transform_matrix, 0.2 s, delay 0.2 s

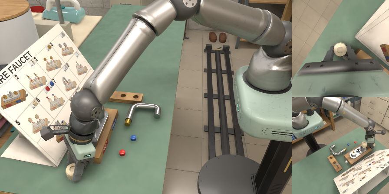R 618 425 20, 24 22 -95, 66 -75 0, 40. Camera 334 832 644, 14 -77 -62, -99 -17 -1
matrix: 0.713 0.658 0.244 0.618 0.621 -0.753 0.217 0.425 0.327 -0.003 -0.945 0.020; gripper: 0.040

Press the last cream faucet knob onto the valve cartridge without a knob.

matrix: 0.728 0.638 0.251 0.618 0.602 -0.770 0.210 0.420 0.327 -0.002 -0.945 0.068; gripper: 0.031
